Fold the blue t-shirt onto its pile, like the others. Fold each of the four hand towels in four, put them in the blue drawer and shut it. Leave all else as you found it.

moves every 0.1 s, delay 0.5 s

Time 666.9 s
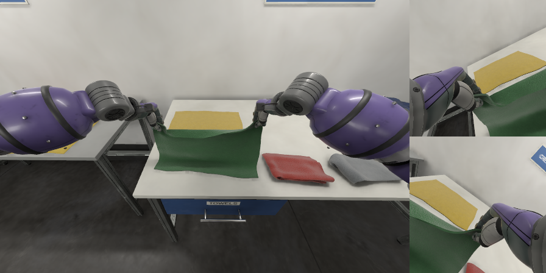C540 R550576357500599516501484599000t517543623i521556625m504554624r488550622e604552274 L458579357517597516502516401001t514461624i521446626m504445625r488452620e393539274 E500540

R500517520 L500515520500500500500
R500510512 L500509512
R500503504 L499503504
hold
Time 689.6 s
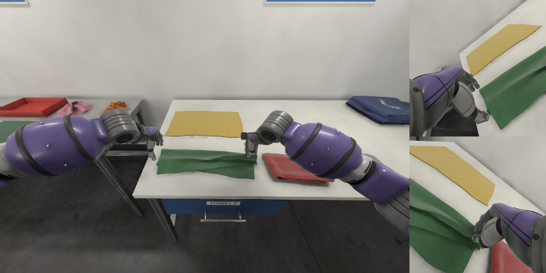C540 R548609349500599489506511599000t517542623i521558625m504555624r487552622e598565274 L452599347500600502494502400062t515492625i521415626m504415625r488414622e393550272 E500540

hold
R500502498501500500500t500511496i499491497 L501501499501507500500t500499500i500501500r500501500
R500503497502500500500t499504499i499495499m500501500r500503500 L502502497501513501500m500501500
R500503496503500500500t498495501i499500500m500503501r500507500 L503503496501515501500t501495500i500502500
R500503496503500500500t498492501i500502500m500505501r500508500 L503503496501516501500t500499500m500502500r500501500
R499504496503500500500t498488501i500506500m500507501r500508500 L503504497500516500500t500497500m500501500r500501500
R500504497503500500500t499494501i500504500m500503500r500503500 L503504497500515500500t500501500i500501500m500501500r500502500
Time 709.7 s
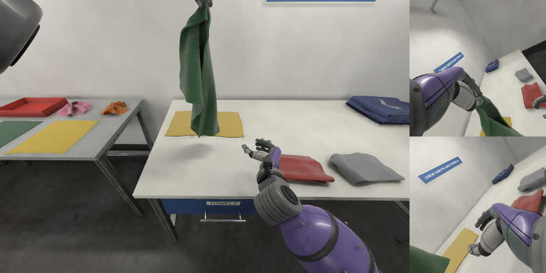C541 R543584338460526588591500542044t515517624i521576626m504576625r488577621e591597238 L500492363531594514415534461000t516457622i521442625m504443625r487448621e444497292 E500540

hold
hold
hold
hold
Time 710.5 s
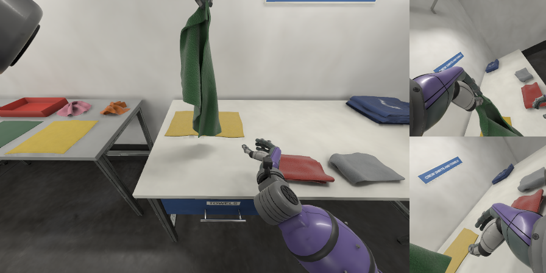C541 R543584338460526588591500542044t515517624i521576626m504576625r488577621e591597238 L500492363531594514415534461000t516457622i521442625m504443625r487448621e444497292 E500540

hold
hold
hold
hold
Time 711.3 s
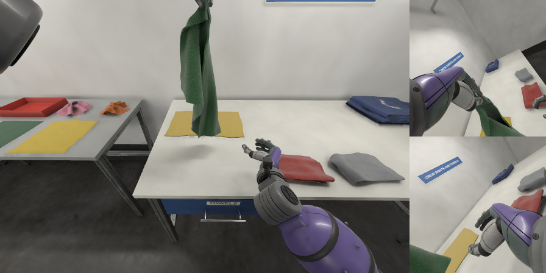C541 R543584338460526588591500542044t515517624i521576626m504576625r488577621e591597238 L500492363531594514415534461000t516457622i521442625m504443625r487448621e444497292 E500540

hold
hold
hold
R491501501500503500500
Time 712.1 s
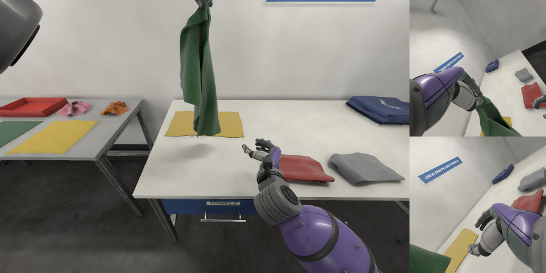C541 R543584338460526588591500542044t515517624i521576626m504576625r488577621e591597238 L500492363531594514415534461000t516457622i521442625m504443625r487448621e444497292 E500540

R478502501500508500500i500501500
R477502501500507500500t500505500i500498500m500498500e468506511
R477502502500507500500t499500500i500499500m500501500e469504512
R477502502500507500500t500504500i500497500m500499500e468503511
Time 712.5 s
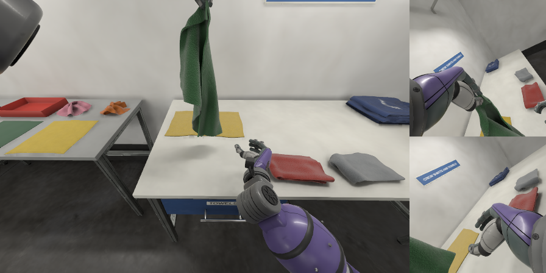C541 R535585339468526591594500533043t515518624i521575625m504576625r488576621e578603242 L500492363531594514415534461000t516457622i521442625m504443625r487448621e444497292 E500540

R477502501500507500500t500499500i501500500r500499500e467502509
R477502501500507500500e468500509
R478502502500507500500
R478502502500507500500
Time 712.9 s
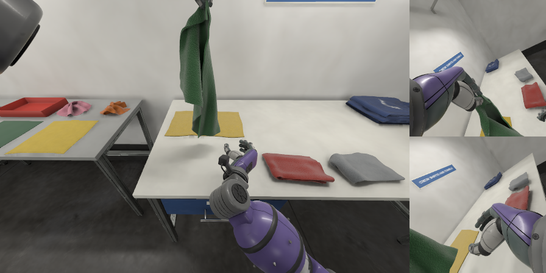C541 R525586339479526594598500522039t515521624i521574625m504575625r488576621e564606247 L500492363531594514415534461000t516457622i521442625m504443625r487448621e444497292 E500540

R477502502500507500500i499500500r500499500
R477502502500507501500i499499500e474492514
R477502502500507501500e479488519
R478502502500508500500t500505500i500497500m500499500e479487520
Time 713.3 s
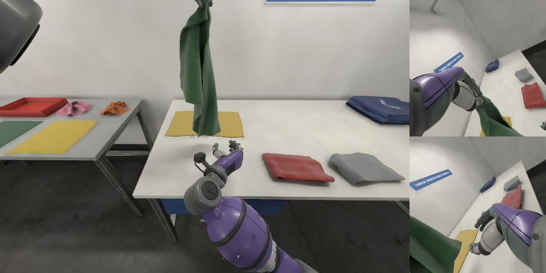C541 R516587340489526596599500512039t515520624i522574625m504574625r488575621e550606251 L500492363531594514415534461000t516457622i521442625m504443625r487448621e444497292 E500540

R479502502499507500500t499500500i501500500m500501500e479486520
R483500506499507500500t499500500m500499500e482485520
R488498511500507500500t500498500i500501500e483482521
R491498513500507500500e484481521
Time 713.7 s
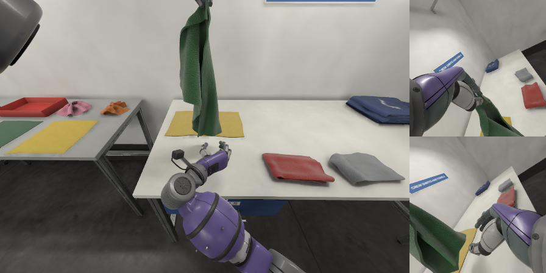C541 R507588341499525597600500501039t515520624i521574625m504574625r488574621e539603256 L500492363531594514415534461000t516457622i521442625m504443625r487448621e444497292 E500540

R491498513499507500500e484480520
R491498514499508500500e482479518
R492497514500507500500e481480514
R496496513500504500500e488484512
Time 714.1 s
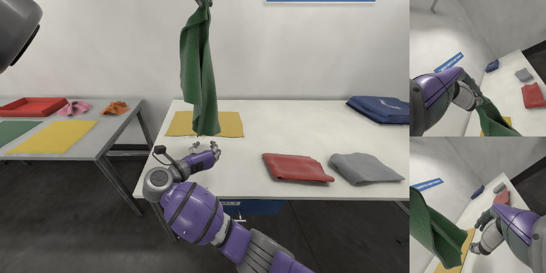C541 R500588344510525596599500489038t515521624i521573625m504574625r488574621e530596265 L500492363531594514415534461000t516457622i521442625m504443625r487448621e444497292 E500540

R500496513e498487512
R502496513e502489513
R502495514e503488513
R502495514e502488513
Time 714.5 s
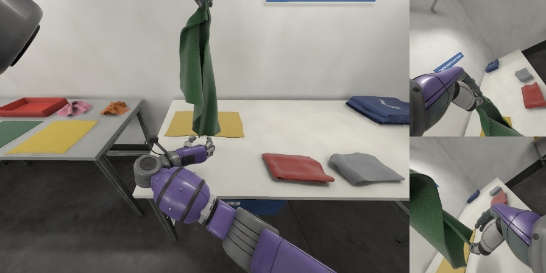C541 R497587349521525594598500478038t515520624i521573625m504573625r488574621e523587272 L500492363531594514415534461000t516457622i521442625m504443625r487448621e444497292 E500540

R502495513e502488511
R502497507e501493507
hold
R500500500
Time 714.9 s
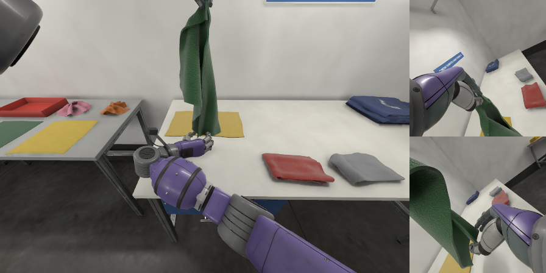C541 R497585355523525594597500477038t515520624i521573625m504573625r488574621e522582278 L500492363531594514415534461000t516457622i521442625m504443625r487448621e444497292 E500540

hold
hold
hold
hold
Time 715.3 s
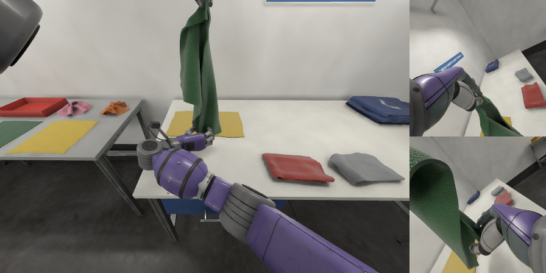C541 R498584359522526594597500477038t515520624i521573625m504573625r488574621e523579281 L500492363531594514415534461000t516457622i521442625m504443625r487448621e444497292 E500540

hold
hold
hold
hold
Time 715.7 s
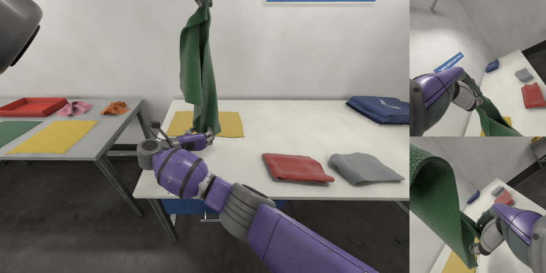C541 R498584359522526594597500477038t515520624i521573625m504573625r488574621e523579281 L500492363531594514415534461000t516457622i521442625m504443625r487448621e444497292 E500540

hold
hold
hold
hold
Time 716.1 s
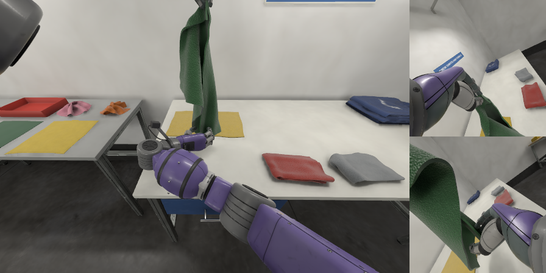C541 R498584359522526594597500477038t515520624i521573625m504573625r488574621e523579281 L500492363531594514415534461000t516457622i521442625m504443625r487448621e444497292 E500540

hold
hold
hold
hold
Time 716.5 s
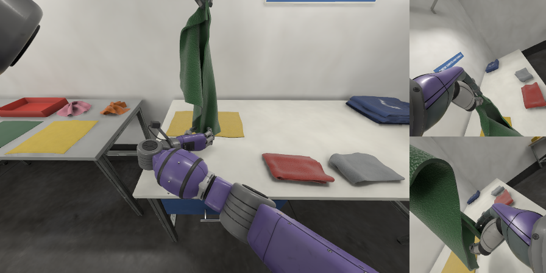C541 R498584359522526594597500477038t515520624i521573625m504573625r488574621e523579281 L500492363531594514415534461000t516457622i521442625m504443625r487448621e444497292 E500540

hold
hold
hold
hold
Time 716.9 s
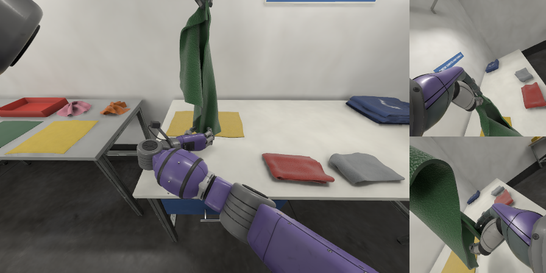C541 R498584359522526594597500477038t515520624i521573625m504573625r488574621e523579281 L500492363531594514415534461000t516457622i521442625m504443625r487448621e444497292 E500540

hold
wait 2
Rt500501500i500498500m500499500r500499500
Rt500502500i500499500r500494500
Rt501509499i500495500m500498500
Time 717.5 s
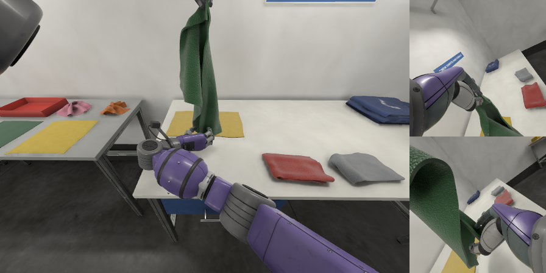C541 R498584359522526594597500477038t515520624i521573625m504573625r488574621e523579281 L500492363531594514415534461000t516457622i521442625m504443625r487448621e444497292 E500540

Rt500502500i500498500m500498500r500499500
Rt500506499i500496499r500497500
Rt499498500i500499500r500499500
Rt500501500i500499500r500496500
Rt501508498i500495499m500497499r500497500
Rt501516496i500491498m500495499
Rt500499501i500500501m500498501r500502500
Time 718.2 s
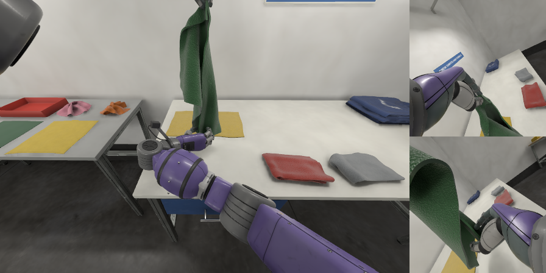C541 R498584359522526594597500477030t516526624i521570625m504571625r488569621e523579281 L500492363531594514415534461000t516457622i521442625m504443625r487448621e444497292 E500540

Rt500499501i500500501m500500501r500498500
R500500501t499492503i500503501m500501501r500500501
Rt500500501i500499500m500499500r500496500
Rt500508498i500494499m500496499r500496500
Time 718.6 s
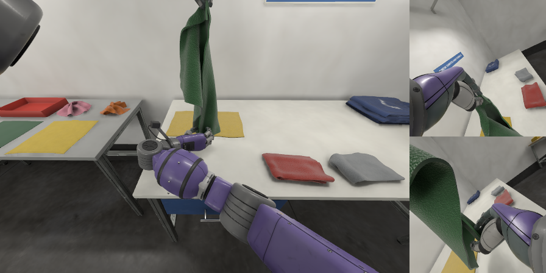C541 R498584359522526594597500477023t516530623i521566624m504569625r488566621e523579281 L500492363531594514415534461000t516457622i521442625m504443625r487448621e444497292 E500540

Rt500502500i500497500m500496500r500498500
Rt500505499m500498500r500497500
Rt501509498i500496499m500497499
Rt501512496i500494498r500497500
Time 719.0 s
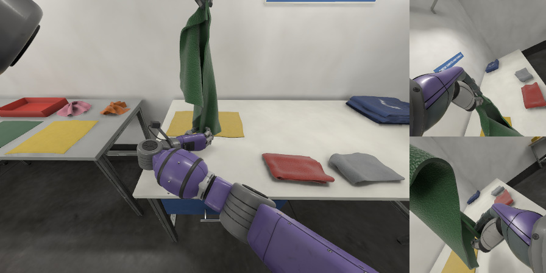C541 R498584359522526594597500477022t515530624i521565625m504568625r488565622e523579281 L500492363531594514415534461000t516457622i521442625m504443625r487448621e444497292 E500540

Rt501510497m500497499
Rt501512496i499493498m500496499r500498500
Rt501513495i499492497m500495499e500497503
Rt502517492i499489496m500494498r500498500
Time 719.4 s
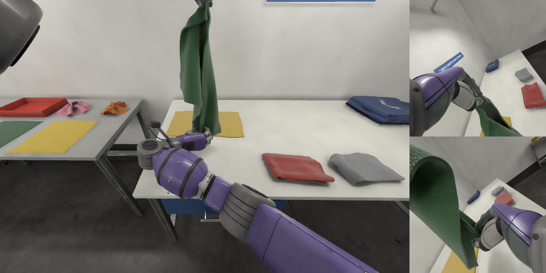C541 R498584359522526594597500477014t515534623i521562625m504564625r488562622e523579281 L500492363531594514415534461000t516457622i521442625m504443625r487448621e444497292 E500540

R500500501t502518492i500488496m500494498
hold
Ri500487496m500494498r500499500
Rt502519491i499486495m501493498r500498500
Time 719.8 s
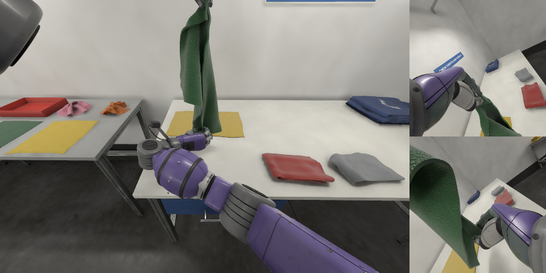C541 R498584359522526594597500477002t516542622i521558624m504561624r488559622e523578281 L500492363531594514415534461000t516457622i521442625m504443625r487448621e444497292 E500540

hold
Rt502520491
Ri499486494m500493497r500499500
hold
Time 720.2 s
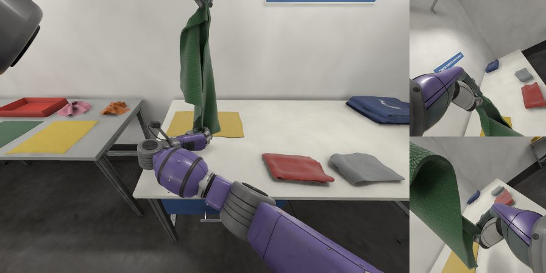C541 R498584359522526594597500477001t516543622i521558625m504560624r488557622e523578281 L500492363531594514415534461000t516457622i521442625m504443625r487448621e444497292 E500540

Ri500485494
hold
hold
hold
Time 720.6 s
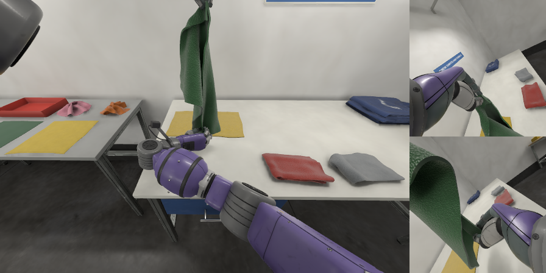C541 R498584359522526594597500477001t516543622i521558625m505560625r488555622e523578281 L500492363531594514415534461000t516457622i521442625m504443625r487448621e444497292 E500540

hold
hold
hold
hold
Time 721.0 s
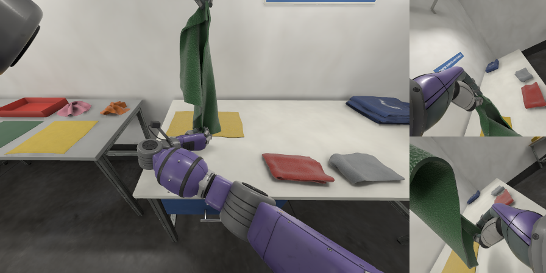C541 R497584359522526594597500477001t516543622i522558625m504560625r488555622e523578281 L500492363531594514415534461000t516457622i521442625m504443625r487448621e444497292 E500540

hold
hold
hold
hold
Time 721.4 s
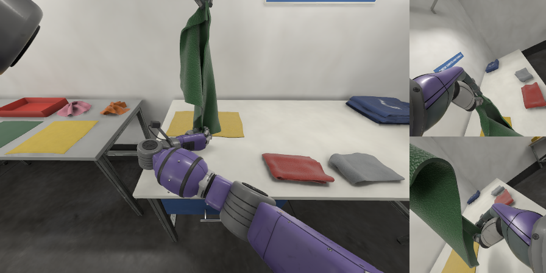C541 R498584359522526594597500477001t517543622i522558625m504560625r488555622e523578281 L500492363531594514415534461000t516457622i521442625m504443625r487448621e444497292 E500540

hold
R505499499498498498500 L496501499
R510497498497496496500 L492502498500499500500
R514497497496494495500 L488503497e481503498
R514497497495493494500t502521490e526512499 L487503496500499500500
R516497496495493493500 L486504496500498500500
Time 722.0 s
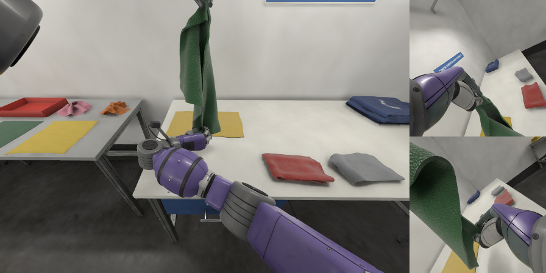C541 R498584359522526594597500477001t517543622i522558625m504560625r488555622e523578281 L500492363531594514415534461000t516457622i521442625m504443625r487448621e444497292 E500540

R517495496495492493500 L486505495499498500500
R518495496494492492500e531508498 L485505495499498501500
R519495496494491492500e529510494 L484505495i500513496
R520495496494491491500e529511491 L483506495500498501500
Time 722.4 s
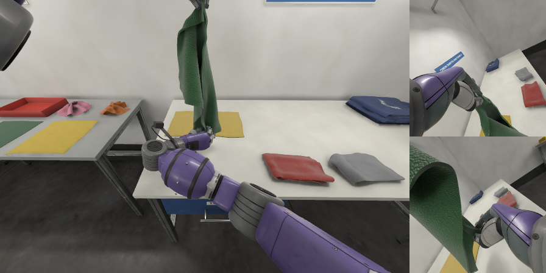C541 R502583358517529594598493484001t517543622i522558625m504560625r488555622e533582282 L496493362531594515415534460000t516457622i521442625m504443625r487448621e437499292 E500540

R520493496494490491500r500499500e529509491 L483506495499498500500
R521493496493490490500e532506493 L482507495499498500500t501486494m501506498
R521492495493490490500e531503493 L483508494499498501500
R521490495493490490500 L482509494499498501500r500501500
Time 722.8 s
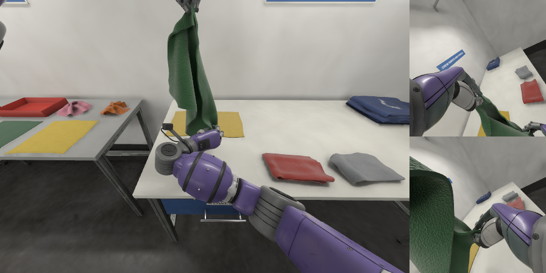C541 R508581356510536593598482497001t517543622i522558625m504560625r488555622e545585280 L490495360529594515416533457000t516457622i521442625m504443625r487448621e429501291 E500540

R521489495492489490500 L482510494500498501500t501485494i498513495
R521489496492489490500 L483512494500498501500
R521487496492489490500 L483513494499498500500
R520486495492489490500 L484513494499498500500
